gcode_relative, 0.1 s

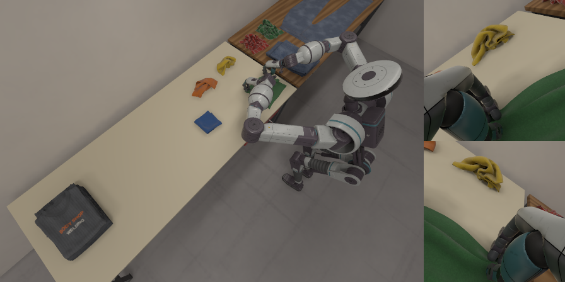R 758 -143 821, 4 0 -100, 100 0 4, 5, tips 22 47 151, 30 72 153, 6 73 153. L 765 80 821, 4 0 -100, -100 0 -4, 6, tips 22 -47 151, 30 -72 153, 6 -74 154. Base. Camera 270 1105 2178, 27 -33 -90, -74 -68 2

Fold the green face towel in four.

T1 G91 G1 X0.0 Y0.0 Z3.3 A0.0 B0.0 C0.0 S0.0
T1 M100 (thumb) 0.0 1.3 0.0
T1 M100 (middle) 0.0 -1.1 0.1
T2 G91 G1 X-0.1 Y0.0 Z3.0 A0.0 B0.0 C0.0 S0.0
T2 M100 (index) 0.0 1.2 0.0
T2 M100 (middle) 0.0 0.9 -0.8
